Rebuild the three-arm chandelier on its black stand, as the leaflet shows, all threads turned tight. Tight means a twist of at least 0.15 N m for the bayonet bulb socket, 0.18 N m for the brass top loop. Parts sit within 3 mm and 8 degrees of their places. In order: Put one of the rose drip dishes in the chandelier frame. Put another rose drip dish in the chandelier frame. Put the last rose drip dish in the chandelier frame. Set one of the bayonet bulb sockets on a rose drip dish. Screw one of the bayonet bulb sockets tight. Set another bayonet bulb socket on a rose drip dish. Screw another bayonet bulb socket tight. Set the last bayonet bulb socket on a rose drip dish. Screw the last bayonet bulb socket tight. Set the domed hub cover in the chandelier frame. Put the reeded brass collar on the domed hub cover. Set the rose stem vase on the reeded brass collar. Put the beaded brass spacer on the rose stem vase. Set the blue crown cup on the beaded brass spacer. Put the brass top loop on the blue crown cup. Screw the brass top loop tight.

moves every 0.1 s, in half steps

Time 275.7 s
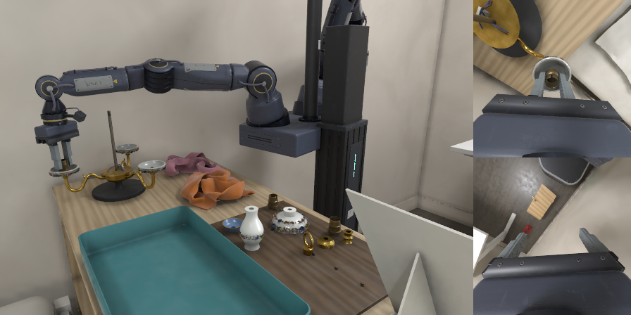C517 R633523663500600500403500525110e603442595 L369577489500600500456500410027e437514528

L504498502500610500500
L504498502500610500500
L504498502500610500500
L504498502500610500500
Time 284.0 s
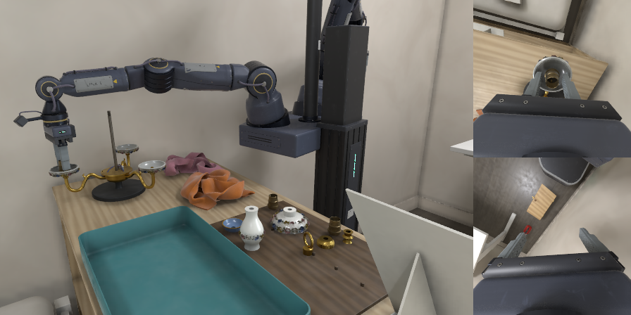C517 R633523663500600500403500525110e603442595 L369577489500600500433500574041e437514528

L502498501500452500500
L504498500500412500500e499502511
L502496501499392502500
L501496503500390500500
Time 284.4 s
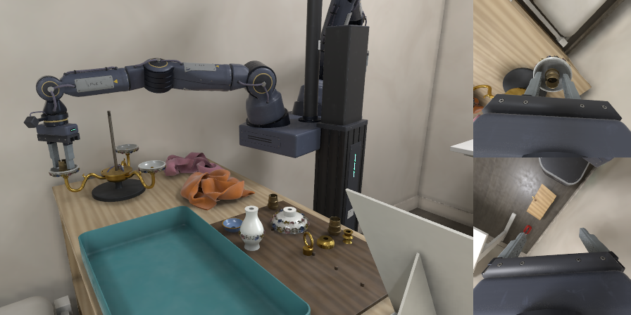C517 R633523663500600500403500525110e603442595 L369577489500600500402500519041e437514529

L502498501500386500500
L503498499500388500500
L502496501500390500500
L504498502500388500500
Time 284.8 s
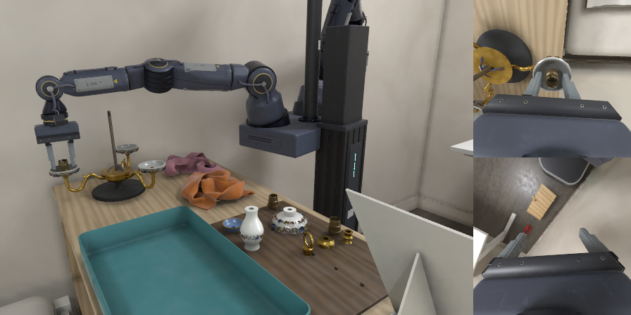C517 R633523663500600500403500525110e603442595 L369577489500600500420500441041e437514528

L504498502500386500500
L502498501500388500500e500510500
L503498499500390500500
L502500501500388500500
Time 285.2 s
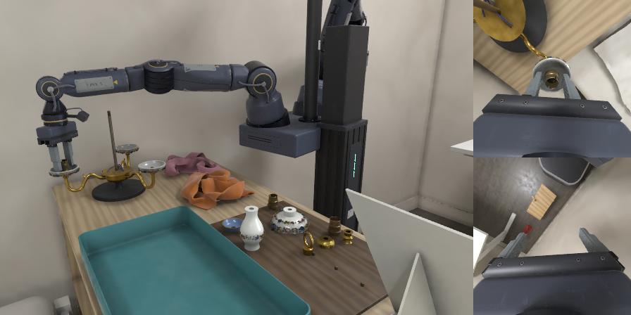C517 R633523663500600500403500525110e603442595 L369578489500600500491500400041e437515529

L502496501500388500500
L503498499500388500500
L503498499499386502500
L502498501499386502500
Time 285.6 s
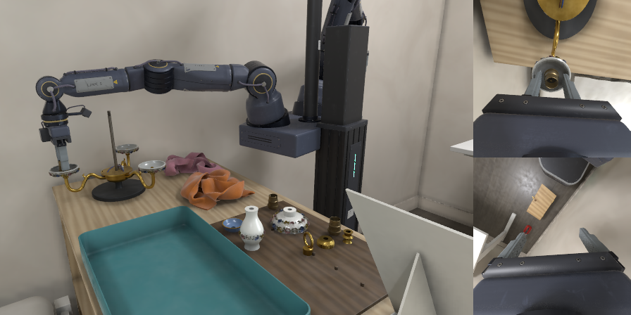C517 R633523663500600500403500525110e603442595 L369578489500600499568499427041e437515529

L501496503502390501500
L502498501502390501500
L503498499500388500500e500506504
Re501500498 L502498501500386500500
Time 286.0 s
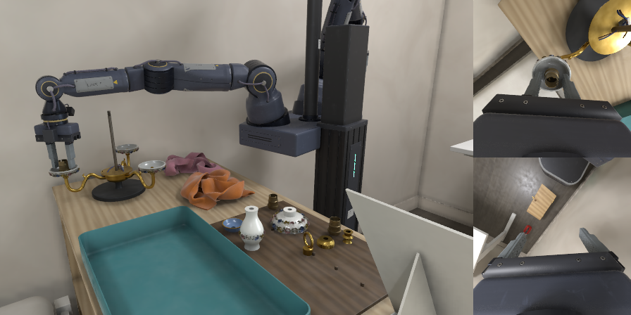C517 R633522663500600500403500525110e603441595 L369577489500600500600500501041e437515529

L501498503500390500500
L503498499500396500500
L503494499499432502500
hold
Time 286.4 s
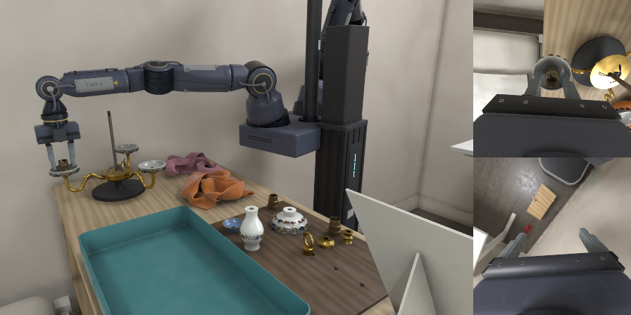C517 R633523663500600500403500525110e603442595 L369577489500600500582500557041e436516529

hold
L502498501500500500500
hold
hold
L502498501500500500460
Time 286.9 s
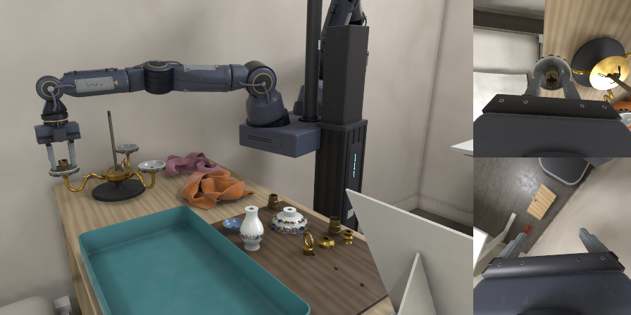C517 R633523663500600500403500525110e603442595 L369577489500600500582500558041e436516529

hold
hold
hold
hold
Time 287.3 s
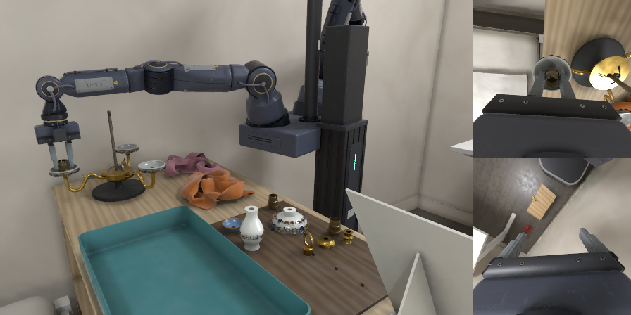C517 R633523663500600500403500525110e603442595 L369577489500600500582500558028e436516529

hold
L504498502500508500500
L504498502500550500500
L504498502500594500500
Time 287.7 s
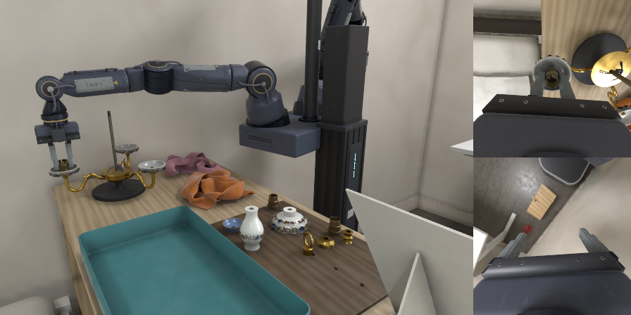C517 R633523663500600500403500525110e603442595 L369577489500600500590500544028e436515529

L504498502500612500500
L504498502500618500500
L504498502500618500500
L504498502500620500500
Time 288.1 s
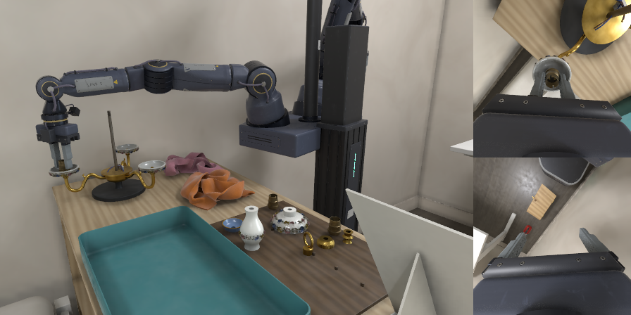C517 R633523663500600500403500525110e604442595 L369577489500600500592500461028e436515529

L504498502500618500500
L504498502500618500500
L504498502498620499500e498506499
Re498502499 L504498502498618499500
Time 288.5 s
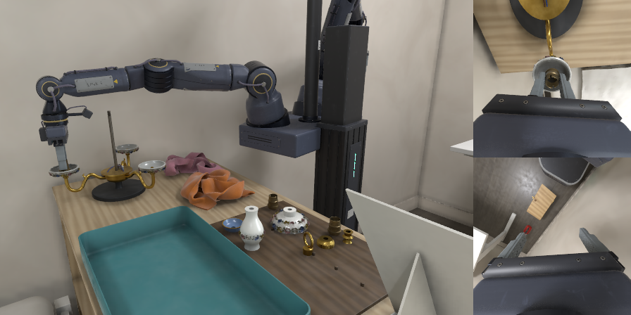C517 R633523663500600500403500525110e603443595 L369578489499600500530500405028e437514529

L504498502498622499500
L504498502498618499500
L504498500498620499500e497508496
Re501500498 L504498500498620499500
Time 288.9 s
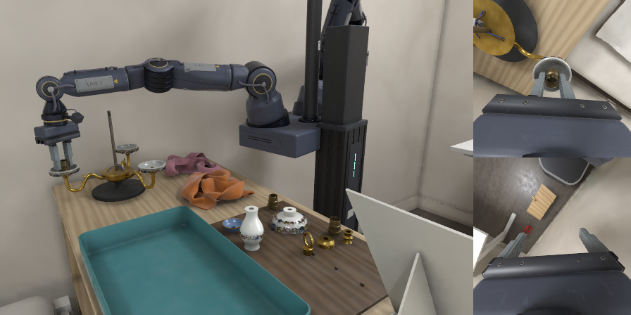C517 R633523663500600500403500525110e603443595 L369578489500600500444500417028e437514529

L504498500498618499500
L504498502500616500500
L504498502500620500500
L504498500500616500500e498506499
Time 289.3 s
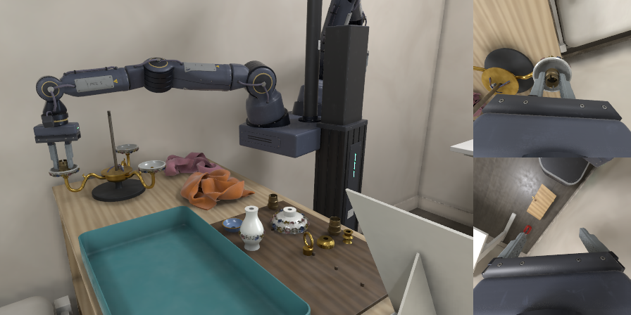C517 R633523663500600500403500525110e604442595 L369578489500600500400500491028e437513529

L503498499500598500500
L503498499498582499500
L502498501498578499500
L504498502500572500500
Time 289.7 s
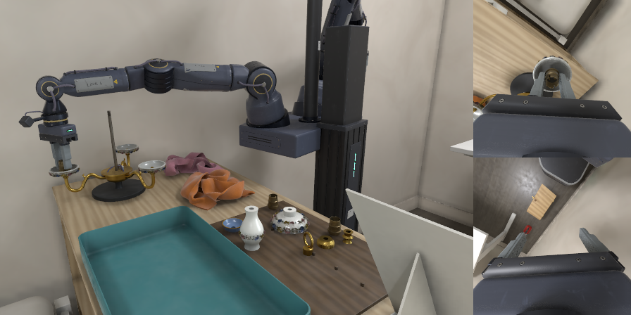C517 R633523663500600500403500525110e603443595 L369577489500600499416500554028e437514529

L502500501500546500500
L503500499
hold
hold
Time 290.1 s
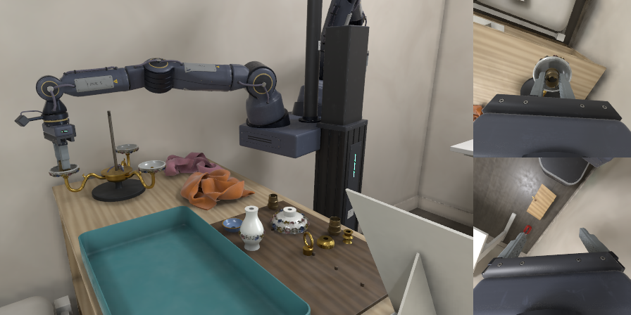C517 R633523663500600500403500525110e603443595 L369577489500600500428500569027e437514529

L502500501500502500518
hold
hold
hold
hold
